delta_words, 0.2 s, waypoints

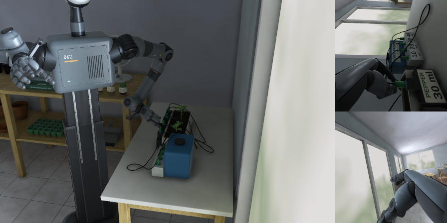R -406 361 992, 76 47 -45, -24 -44 -87, 96, tips 17 -13 122, 29 106 123, 6 107 125, -18 107 121. L -37 862 1636, 81 58 1, -22 29 93, 1, tips 17 -34 124, 25 -59 125, 6 -44 74, -13 -40 66. Base. Camera 997, 0 43 90, 100 -1 0

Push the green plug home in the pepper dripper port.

R left 1 up 1 L right 2 up 2 tipaway 0 close 1t500494500i500497500m500500500r500500501 B500500500
